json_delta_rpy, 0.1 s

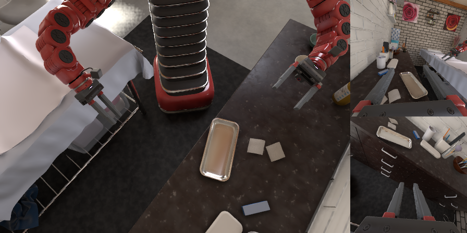R 626 -312 317, 53 45 -72, 84 -42 35, 26. L 658 249 375, 61 -79 -7, -75 -61 25, 80. Camera 918 -109 941, -39 0 -92, 12 99 -5

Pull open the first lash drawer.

{"right": {"position": {"x": 9.3, "y": 17.5, "z": -8.1}, "rotation": {"roll": -2.2, "pitch": -2.2, "yaw": 2.9}}}
